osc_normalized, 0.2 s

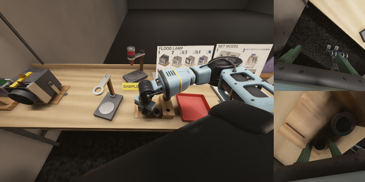R 418 -182 822, 0 -1 -100, -84 -54 1, 50. L 412 467 1143, 0 0 -100, 0 -100 0, 110. Base. Head -22 48. Camera 170 -30 1345, 61 -25 -75, -38 -92 0

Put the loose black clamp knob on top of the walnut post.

[-0.001, 0.000, -0.008, 0.000, 0.000, 0.000, 0.08, 0.000, 0.000, 0.000, 0.000, 0.000, 0.000, -1.00, 0.000, 0.000, 0.000, 0.000, 0.000]
